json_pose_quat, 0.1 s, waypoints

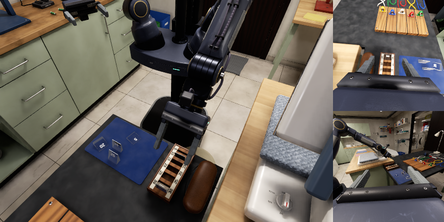R 373 -207 290, 51 86 -7, 86 -51 1, 110. L 684 240 138, 70 -9 -70, -13 -99 0, 80. Camera 924 328 584, -61 -26 -75, -39 92 -1
{"right": {"position": [0.373, -0.207, 0.290], "rotation": [0.334, -0.634, -0.366, -0.594], "gripper": 0.110}, "left": {"position": [0.684, 0.240, 0.138], "rotation": [0.026, 0.921, -0.059, 0.384], "gripper": 0.080}}

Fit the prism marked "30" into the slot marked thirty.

{"done": true}
